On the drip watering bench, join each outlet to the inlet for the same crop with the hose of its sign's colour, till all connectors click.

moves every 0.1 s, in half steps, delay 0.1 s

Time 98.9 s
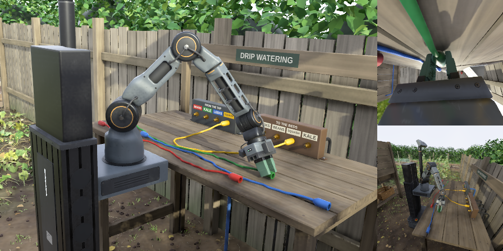C514 R575610541537583458575500566024e497509559

R521436528500472500500
R529458538500464500500
R530484540500462500500
R530498540501460498500
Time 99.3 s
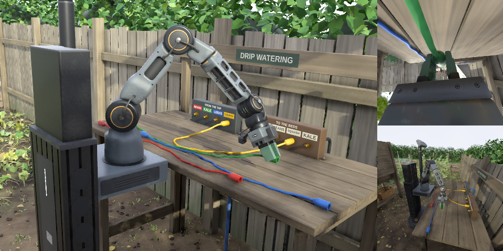C514 R580601548545583468558500582024e492506560

R530498540501460498500
R529498542501460498500
R529500542500460500500
R527500541500460500500
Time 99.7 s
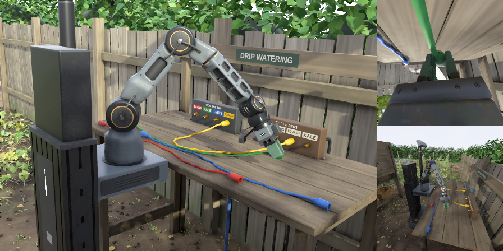C514 R586601557553583482532500595024e494507561

R527498541500458500500
R527498541501458498500
R527496541499460497500
R527498541498460499500
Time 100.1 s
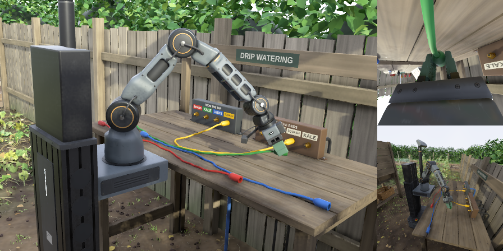C514 R591600565556583498503500600024e496509561

R527498541500458500500
R527500541500458500500
R524500542500458500500
R525498545500458500500
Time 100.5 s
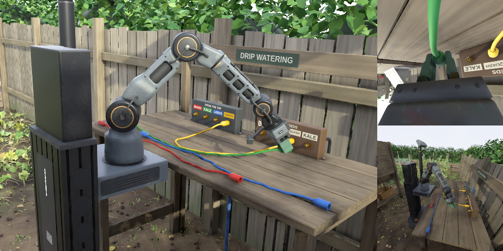C514 R597600574554583515474500596024e500512562

R524498542500458500500
R524498542500460500500
R524502542500460500500
R528514544500462500500
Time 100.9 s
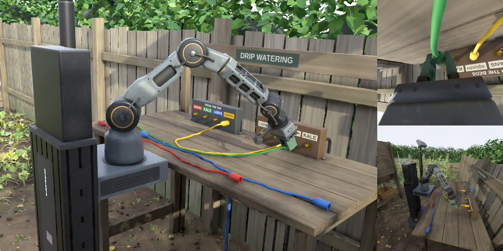C514 R602600583547583530447500585024e505517562

R532530544500466500500
R530542536500478500500
R523544525500490500500
R513528514
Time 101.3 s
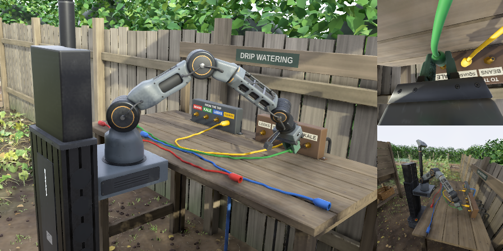C514 R608607591541583537433500574024e513528564

hold
hold
hold
R515490506
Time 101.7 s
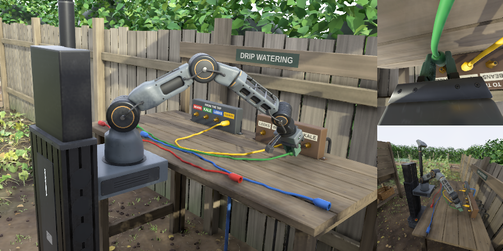C514 R609609592541583537433500574024e513529565

R530480513
R536482521
R534490525
R530496524501500498500
